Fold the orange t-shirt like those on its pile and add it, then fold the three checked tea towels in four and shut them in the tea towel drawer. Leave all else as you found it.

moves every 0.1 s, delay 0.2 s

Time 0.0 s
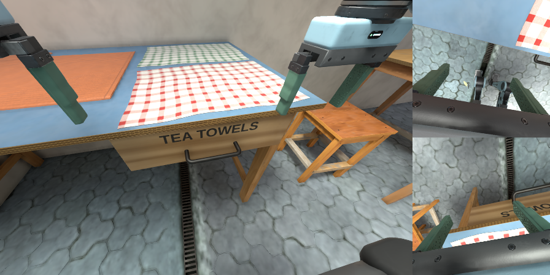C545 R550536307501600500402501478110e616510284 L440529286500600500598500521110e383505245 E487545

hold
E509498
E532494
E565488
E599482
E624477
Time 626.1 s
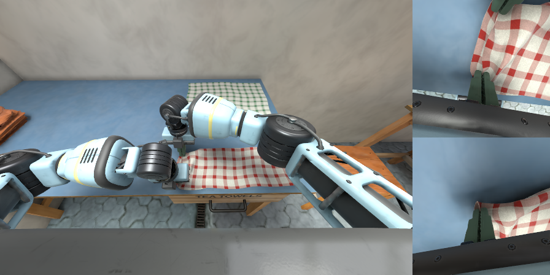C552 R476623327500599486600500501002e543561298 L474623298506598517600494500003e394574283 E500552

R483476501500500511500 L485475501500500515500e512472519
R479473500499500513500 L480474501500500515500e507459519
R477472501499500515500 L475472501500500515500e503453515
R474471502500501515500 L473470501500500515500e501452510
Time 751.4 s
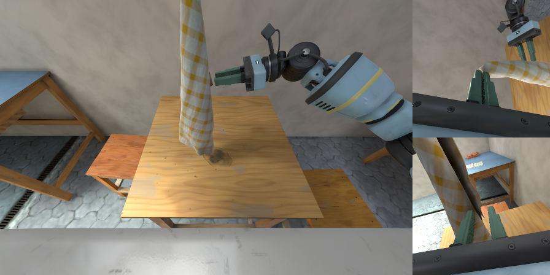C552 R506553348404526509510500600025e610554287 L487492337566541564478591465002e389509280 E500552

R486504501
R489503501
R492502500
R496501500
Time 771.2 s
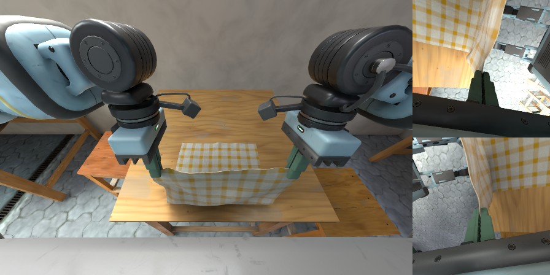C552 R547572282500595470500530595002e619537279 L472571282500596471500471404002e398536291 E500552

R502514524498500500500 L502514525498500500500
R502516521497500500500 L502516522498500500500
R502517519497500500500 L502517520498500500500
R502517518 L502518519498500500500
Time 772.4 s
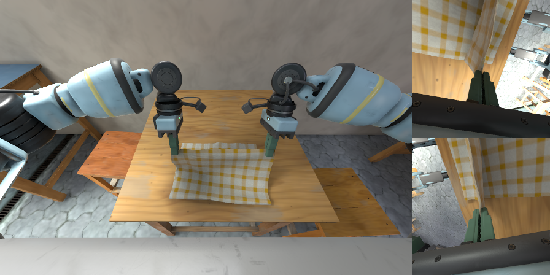C552 R550593307500591458500542591002e611547285 L475592309500591459500459409002e408546295 E500552

R502518517498500500500 L501518518498500500500
R502518517498500500500 L502518518497500500500
R502518517498500499500 L502518518
R502519517498500499500 L502518517498500501500
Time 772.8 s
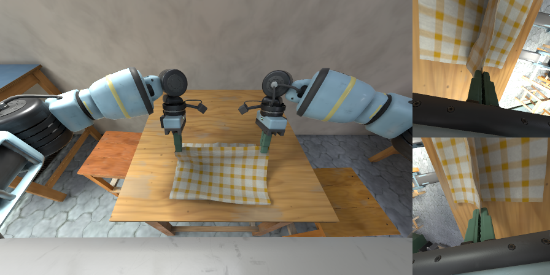C552 R550601315500589455500545589002e606547288 L476600317500589455500455411002e413550297 E500552

R501519517498500500500 L502519517498500501500
R501519517498500500500 L502519517498500500500
R502519516498500500500 L501519517498500500500
R502519516498500500500 L501520517498500500500
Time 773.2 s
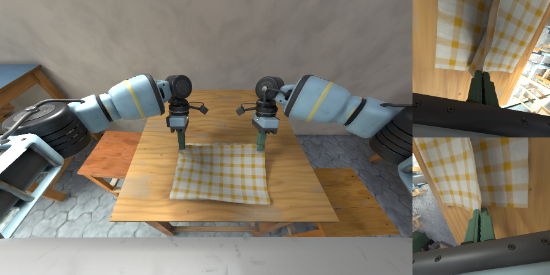C552 R551609323500588452501548588002e599551291 L477608324500588452500452412002e422554298 E500552

R501518517498500500500 L502519518498500500500
R501517518498500500500 L502516518
R502513515 L502512515499500500500
R501508510499499500500 L501508511499500500500
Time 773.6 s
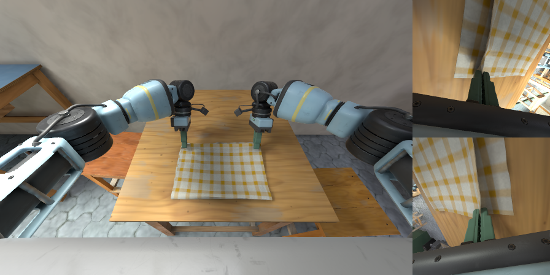C552 R552617330500586449501551586002e591555294 L477617332500586449500449414002e433557299 E500552

R500503505
L500501502
R500500500
hold
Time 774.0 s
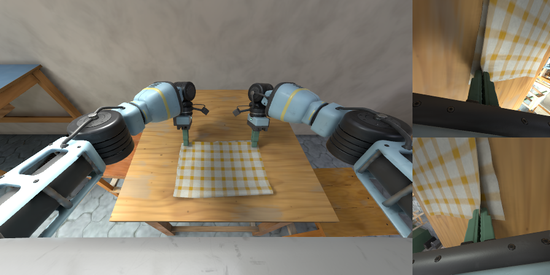C552 R552621335500585447500553585002e583557296 L478620336500585447500447415002e444559298 E500552

hold
hold
R500500505
R500500508
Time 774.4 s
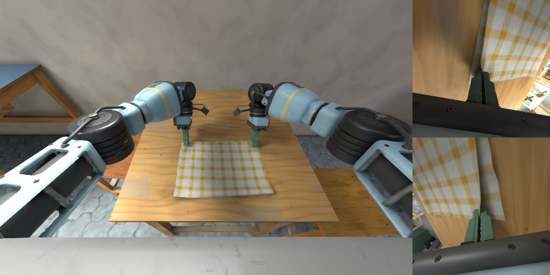C552 R552621335500585447500553585002e583557296 L478620337500585447500447415002e444558298 E500552

R500500506
R500500502500500500516 L500500499500500500516
R500498497 L500499497
R500498495501500500509 L500498496
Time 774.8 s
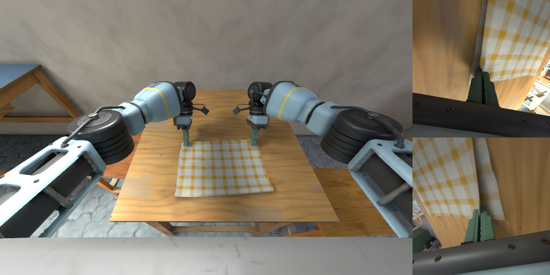C552 R552621337500585447500553585003e580557297 L478620337500585447500447415002e444558298 E500552

R500501499503500500500 L500499500503500500500
R500500505507501500500 L500499504506500500500
R500500508511501500500 L500499508510500500500e482492502
R500500511513501500504 L500499511513500500504
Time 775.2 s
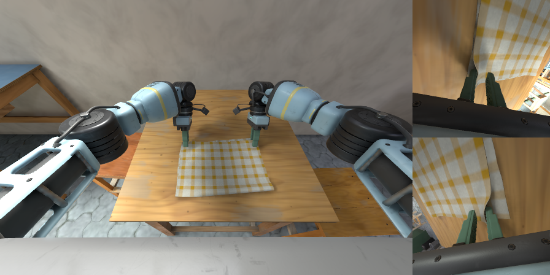C552 R552620336500586450500550586018e583556296 L478620336500587450500450413018e440558298 E500552

R500498514514500500500 L500499513514500500500
R500497515514500500500 L500497515514500500504
R500495513513500500500 L500496513513500500500
R501494510512500500505 L500494510512501500503
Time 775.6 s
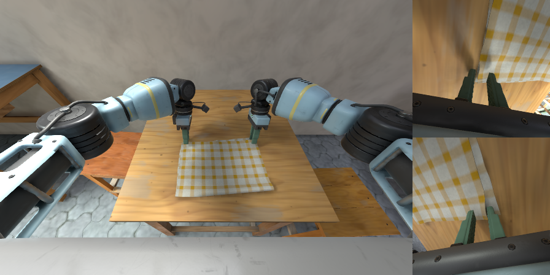C552 R552619341500595467501533595022e590554294 L478619341500594467500467406025e432555299 E500552

R500491506510500500500 L500491506510501500500
R500489502508500500503 L500488503508500500503
R500485501506500500500 L500486501506499500500
R500482501506500500503 L500483501506500500500
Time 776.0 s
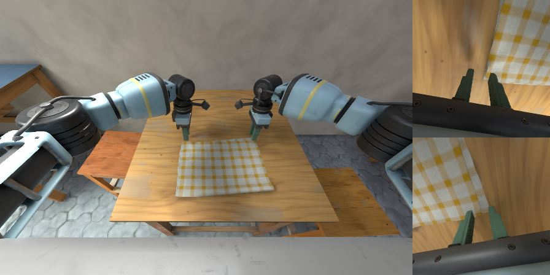C552 R552616345500599483501517599030e595551293 L478616344499599483499483401031e426552299 E500552

R501480501506500500500 L500480500506500500500e488486499
R500478500506500500500 L500478500506500500504e489484499
R500481500505500500500 L500481500505500500500
R500487499503500500500 L500487500503500500500
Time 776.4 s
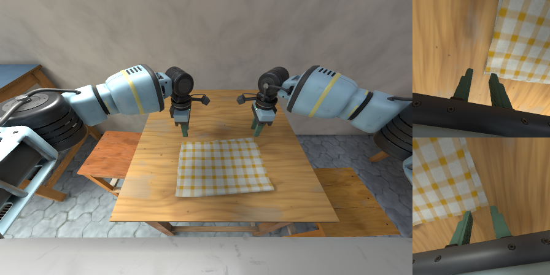C552 R552608345500600493501507600033e600547291 L478608345500600493500493400035e421548299 E500552

R500493500 L500493500
hold
hold
hold
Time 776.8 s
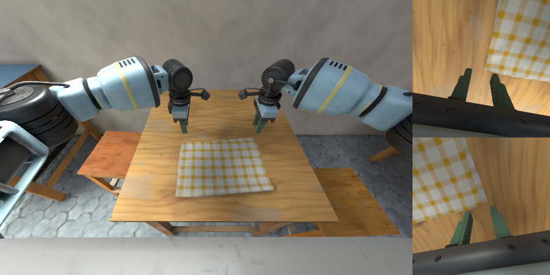C552 R552603345500600497501503600033e603544290 L478603345499600496500496400035e419544298 E500552

R498500501500504500500 L498500497500497500500
R494499502500508500500 L496499494501492499500
R490498503500512499500 L493498491501488499500
R487497504500515499503 L493497489500485500500
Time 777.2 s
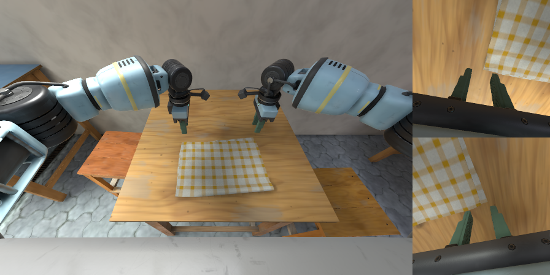C552 R552603345500600497505503600033e602544290 L477603344500600497503497400035e418544298 E500552

R485497504500516499500e487495507 L493498487500484500500
R484498504499516500500 L494498486501484500500e484497495
R482498503499516500500 L495498485501484500500e485496495
R481498503500516499500 L495498485500484499500e486497495
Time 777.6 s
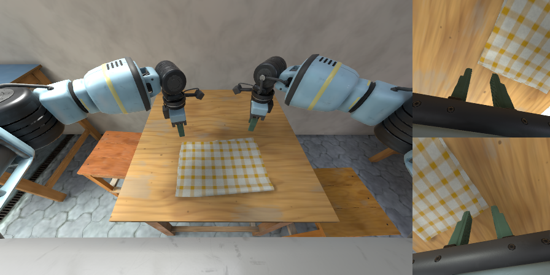C552 R546602347501600496526503597036e598543292 L474602339501600498525498403035e412544297 E500552

R480499503500516499500 L495500484500484499500
R479499503500515499500 L496499483500484500500
R478500503500515499500 L497499482500484500500
R477500502500516500500 L498500482501484500500
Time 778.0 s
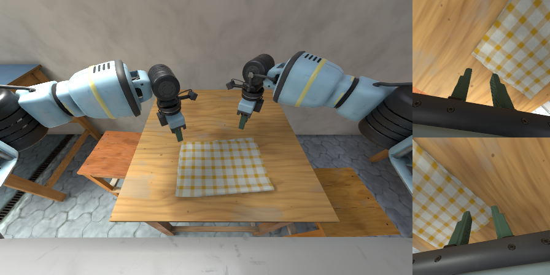C552 R538601348501600496548503587036e591543295 L472601332502600499547498412035e406543295 E500552

R477500502500516500500 L497500482501483500500
R476500502500516499500 L498500481500484500500
R475500502500516499500 L498500481500484499500
R475500502500516499500 L498500481501484499500
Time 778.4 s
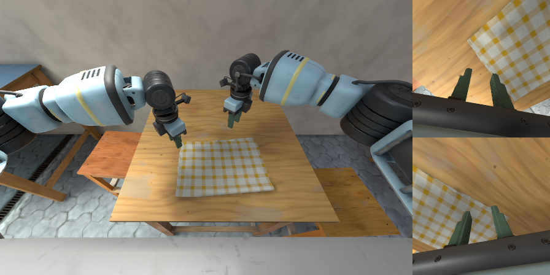C552 R528601349500600496567503574036e583543298 L471601324502600501567499426035e401543293 E500552

R474500501499516500500 L498500480501484500500
R472501500499516500500 L499501479500484500503e495499497
R471504497500516499500 L500503478500483500500e494498497
R469505494500516499500 L501505477500483499500
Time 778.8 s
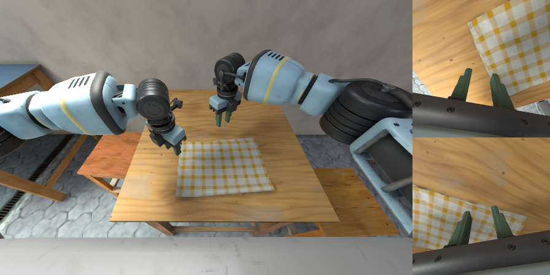C552 R517601350500600495583503555036e573543300 L471601316502600502583500444035e397544291 E500552

R466507490500515499500 L503508476501484499500
R464508487500515499500 L505509475501484500500
R463511485500516499500 L506511473500484500500
R462512484500516500500 L506512473500484500500
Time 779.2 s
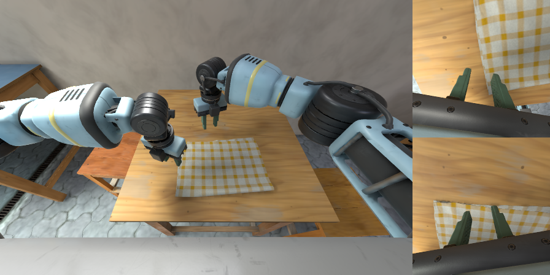C552 R503604347501600495594501534036e562544300 L471604306502600504594500466038e395545289 E500552

R460513482500516500500 L506513472500484500500
R461512482500515499500 L507512473501484499500
R468510485500512499500 L506510478501487499500e506507502
R478507489500509500500 L504507485500491500500
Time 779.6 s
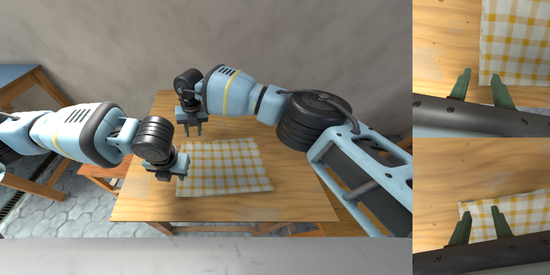C552 R486609340500600495599500511036e550547299 L474609294501600505599500489038e397549290 E500552

R489503495 L502503492
R497501499 L501502497
R499500500500500500500 L500501500500500500500
R500500500
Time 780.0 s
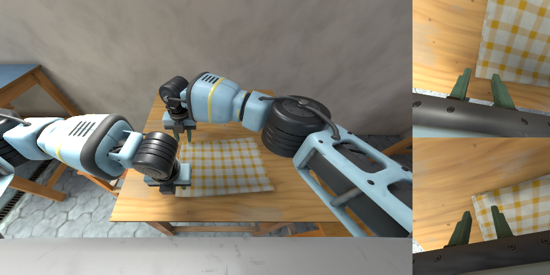C552 R478612337500600495600500500036e542549297 L475612288500600505600500500038e399551291 E500552

R500501500500500500503
R501505500 L500505500
R500511499500500499500 L501511501500500499500
R500517499500500497500 L502517501500500498500
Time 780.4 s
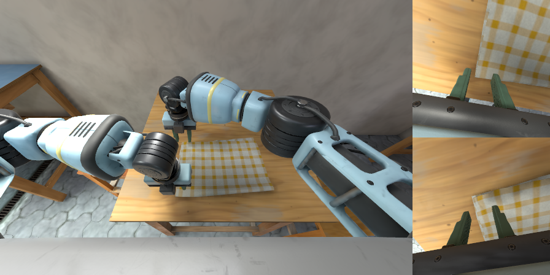C552 R478612337500600495600500500039e541549297 L475612288500600505600500500038e399552291 E500552

R499520498500500496500 L502519501
R500517498 L502517501500500499500
R500512499500500499500 L502512501500500499500
R501506500500500499500 L501506500
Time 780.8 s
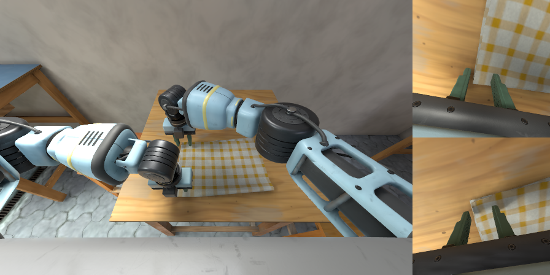C552 R478619336504600495600496500039e538552296 L476619288502600505600498500038e399556290 E500552

L500502500
R500500500
hold
hold
R499501499 L500501500
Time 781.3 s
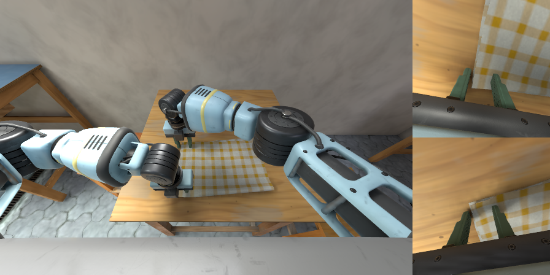C552 R478622336505600495600495500039e537554295 L476622289503600505600497500038e399558289 E500552

R499503499500499500500 L501502500
R500504499
R500504500 L500501500
R500504500
L500502500
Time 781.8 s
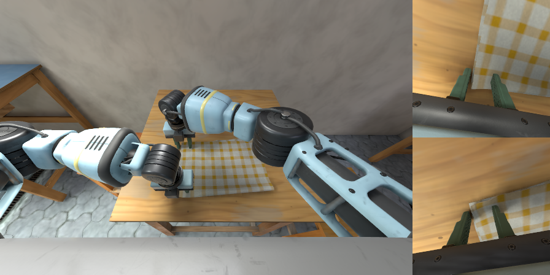C552 R478622336505600495600495501039e537554295 L477622289503600505600497500038e399558289 E500552

L500502500
R500503500500500500496 L500502500500500500496
R501503500 L501502500
R502503500499500500494 L501502500500500500495
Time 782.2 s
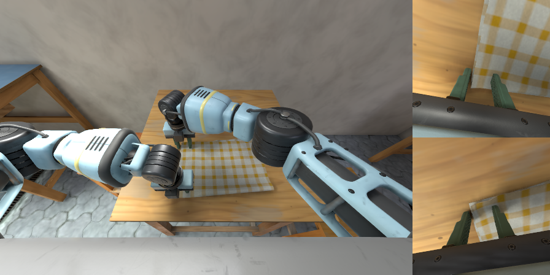C551 R478622336506600495600495501039e536555295 L477622289503600505600497500037e399559289 E500552

R503503500 L502502500
R503503500500500500495 L502502500500499499495
R503503500500500499500 L503502500
R503503500499500499495 L502502500499500500496
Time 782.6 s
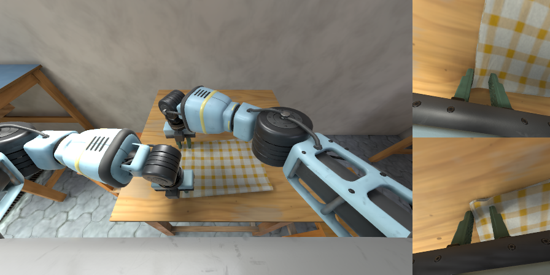C551 R479622336506600495600494501030e537554295 L477622289503600506600496500029e399559290 E500552

R504503500499500499500 L503502500
R504504500500501499496 L502502500500500499495
R504503501500501498500 L503502500
R503503501500500498494 L502503500500500499496
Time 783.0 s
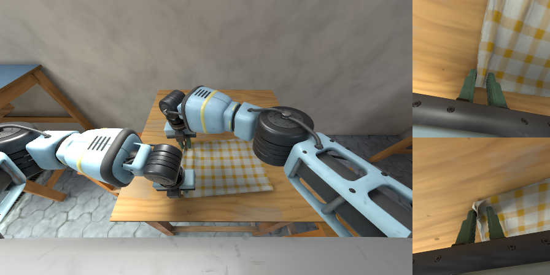C551 R480622336508600495600493502020e537554295 L478622289504600505600496501020e400559290 E500552

R503503501500500498500 L503503500
R504503500500500497494 L503502500499500499493
R505504500499500497494 L504502500500500498493
R505504501 L504503499
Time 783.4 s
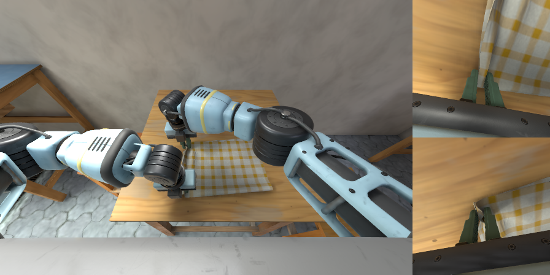C551 R481622336510599495599490501013e537554295 L479622289506600506600494501014e400559290 E500552

L503503498
R503503501
hold
hold
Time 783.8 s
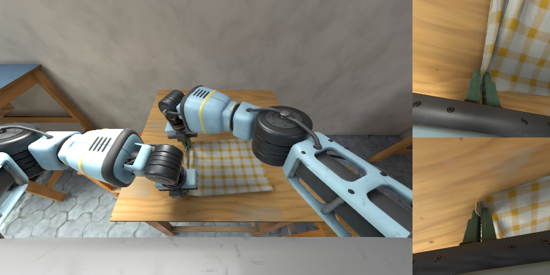C551 R482622336513599494599487501005e536554295 L481622289508600506600492501006e400560290 E500552

hold
R502503502501500502500 L501502498499501502500
R502502502501501505500 L501502498498501504500
R502500502500501508500 L500500498498501506500
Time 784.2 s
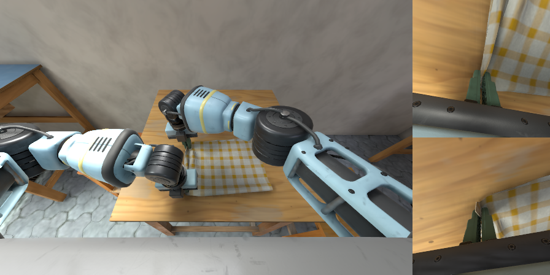C551 R482622335512599494599488501005e536554295 L481622289507600506600493501006e400560290 E500552

R501498502500501510500 L499497498499501507500
R499495502501501510500 L499494498499501507500
R498490502501500509500 L497490498499500507500
R495481501500500507500 L495482499499500506500
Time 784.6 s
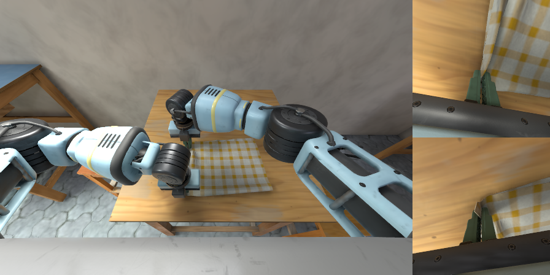C552 R482621335501600495600499500004e544554297 L480621289499600505600501500005e405559292 E500552

R492473501500500506500 L492474499499500505500
R489471501500500507500 L489472499500500506500
R488472501500500508500 L488473499500500508500
R486472501500500510500 L487474500499500510500e506476505
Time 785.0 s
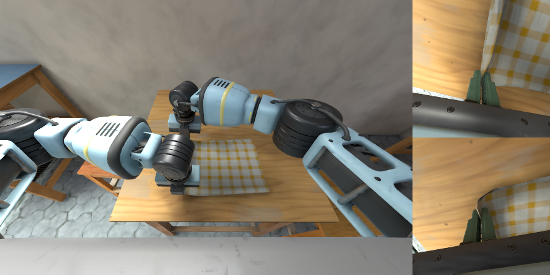C552 R479613335490599495600510501004e549552298 L478613289490599504600510500005e407554294 E500552

R485473501500501511500 L485474500499500511500e506469505
R483475501500501511500 L483476500500500511500e505465503
R481477500500500511500 L481478500500500511500e503464501
R479479500500500510500 L479480500500500510500e501464498
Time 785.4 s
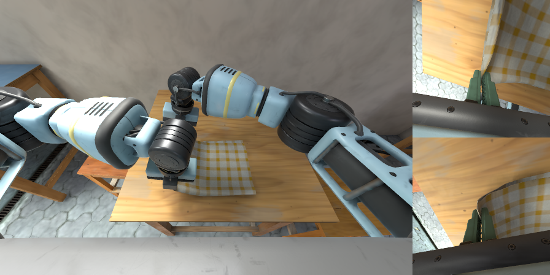C552 R473602336476597495597524500004e552549299 L472601289476597504597524500005e409544296 E500552

R479482500500500510500 L478482500500500510500e499467497
R476482500501500510500 L476483501500500509500e495469494
R476486500500500509500 L475485500499500509500e495473493
R478487501500500507500 L479487500500500507500e496476493
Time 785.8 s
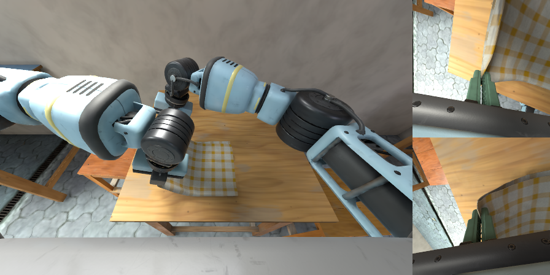C552 R464593336462592495592538500004e551547299 L463593289462592505592538500005e409528295 E500552

R485495500500500505500 L485493500500500505500e498482494
R492498500 L492497500499500503500
hold
R500498500
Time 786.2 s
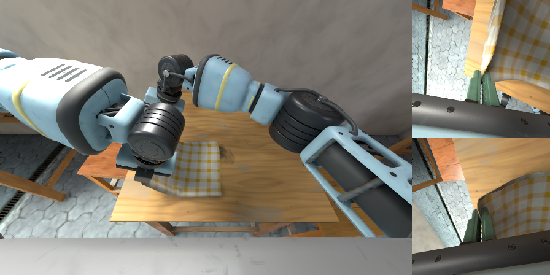C552 R456589335454588495589546500004e547547298 L455588289454589505589546499005e407518292 E500552

hold
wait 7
R501500500 L501500500
R507499500500500501500 L506500499500500501500e511493502
R514499500500500502500 L513499499501500502500e522484503
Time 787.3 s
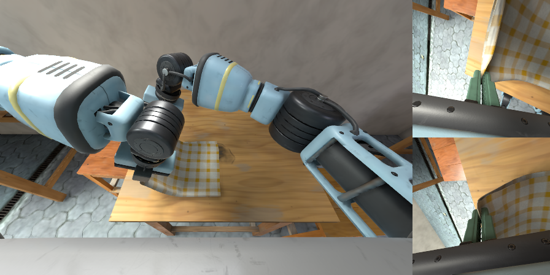C552 R456588335454588495589547501004e547547298 L455588289453588504588547499005e407517292 E500552

R522498500500500503500 L521498499501500503500e530488506
R527498500499500504500 L525499498501500503500e533494507
R528498500499500504500 L527499499500500503500
R528500500500500503500 L527500499500500503500
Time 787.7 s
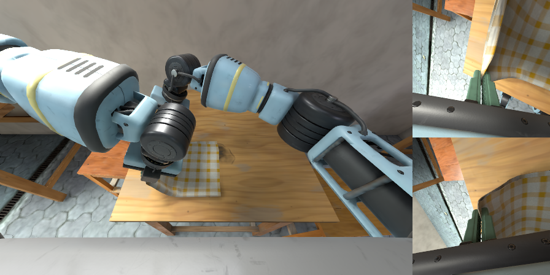C552 R462588335451587495587549501004e554549299 L460588289451587505587549500005e415514294 E500552

R528503501500500502500 L527504499
R528509501 L527509499
R527514501500500499500 L526513500500500499500
R525516501 L525516500
